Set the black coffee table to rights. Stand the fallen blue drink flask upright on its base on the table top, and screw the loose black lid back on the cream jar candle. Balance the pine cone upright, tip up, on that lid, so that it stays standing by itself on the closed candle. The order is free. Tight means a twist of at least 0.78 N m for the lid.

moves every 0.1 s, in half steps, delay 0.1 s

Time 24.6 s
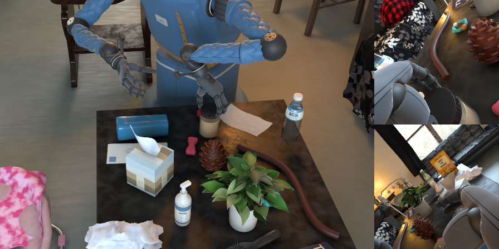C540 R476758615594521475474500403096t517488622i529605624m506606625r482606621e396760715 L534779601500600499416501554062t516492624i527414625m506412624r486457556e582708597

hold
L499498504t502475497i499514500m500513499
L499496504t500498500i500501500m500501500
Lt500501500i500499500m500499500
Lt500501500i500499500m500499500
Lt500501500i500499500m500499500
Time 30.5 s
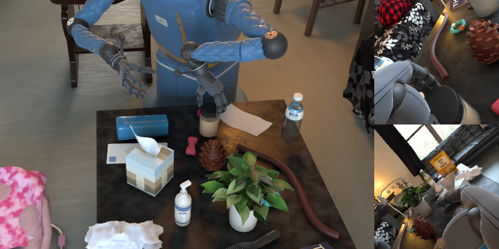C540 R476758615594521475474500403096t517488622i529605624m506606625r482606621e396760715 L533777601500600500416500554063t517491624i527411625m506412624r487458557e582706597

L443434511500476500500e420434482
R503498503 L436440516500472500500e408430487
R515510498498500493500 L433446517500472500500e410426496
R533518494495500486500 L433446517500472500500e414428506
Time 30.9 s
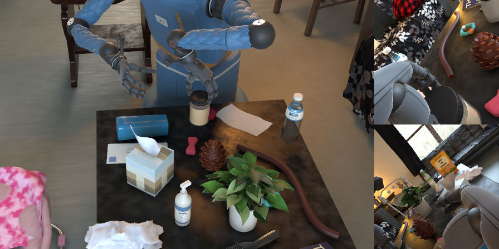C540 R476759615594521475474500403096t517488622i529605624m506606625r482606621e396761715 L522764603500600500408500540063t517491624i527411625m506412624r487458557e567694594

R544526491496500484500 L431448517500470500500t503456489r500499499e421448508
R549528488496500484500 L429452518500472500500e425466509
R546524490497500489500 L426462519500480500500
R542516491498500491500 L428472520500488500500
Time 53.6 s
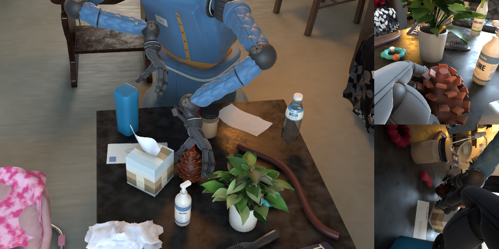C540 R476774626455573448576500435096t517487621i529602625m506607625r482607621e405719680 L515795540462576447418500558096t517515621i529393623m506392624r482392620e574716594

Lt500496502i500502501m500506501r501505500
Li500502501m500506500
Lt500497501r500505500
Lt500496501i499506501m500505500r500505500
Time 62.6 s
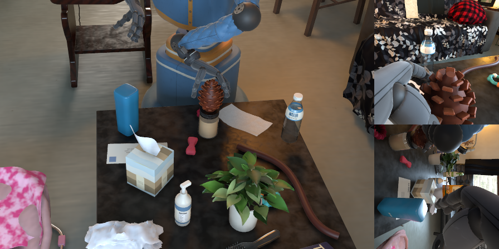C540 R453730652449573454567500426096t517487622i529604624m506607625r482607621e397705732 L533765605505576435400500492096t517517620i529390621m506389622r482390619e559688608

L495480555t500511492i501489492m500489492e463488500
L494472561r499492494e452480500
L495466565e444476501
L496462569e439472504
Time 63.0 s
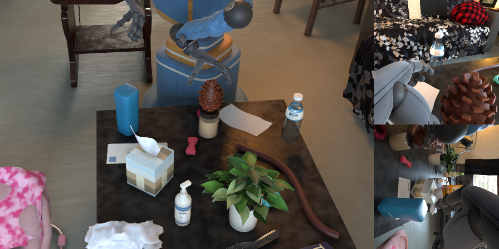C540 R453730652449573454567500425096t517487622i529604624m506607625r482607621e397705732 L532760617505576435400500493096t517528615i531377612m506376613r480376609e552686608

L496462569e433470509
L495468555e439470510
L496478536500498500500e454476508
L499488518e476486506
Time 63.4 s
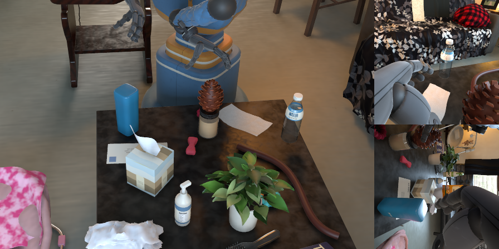C540 R453730652449573454567500426096t517487622i529604624m506607625r482607621e397705732 L531753631505575435400500492096t517531610i531377612m506375612r480375609e536678610

hold
hold
hold
hold
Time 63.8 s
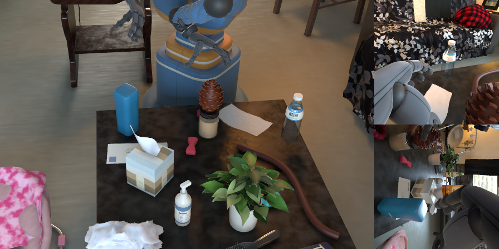C540 R453730652449573454567500426096t517487622i529604624m506607625r482607621e397705732 L531753631505576435400500492096t517531610i531377612m506375612r480375609e535678611

hold
hold
hold
hold
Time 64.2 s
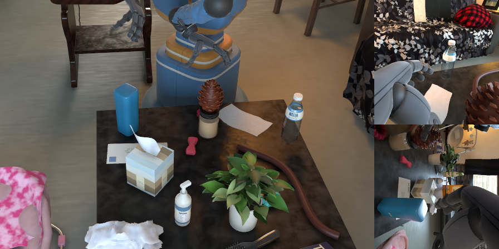C540 R453730652449573454567500426096t517487622i529604624m506607625r482607621e397705732 L531753631505576435400500492096t517531610i531377612m506375612r480375609e535678611

hold
hold
hold
hold
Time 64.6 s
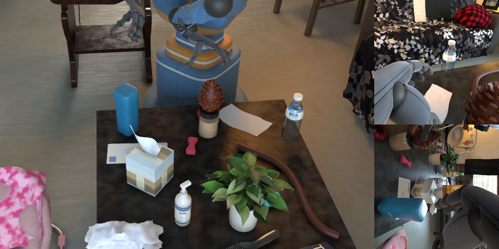C540 R453730652449573454567500426096t517487622i529604624m506607625r482607621e397705732 L531753631505576435400500492096t517531610i531377612m506375612r480375609e535678611

done
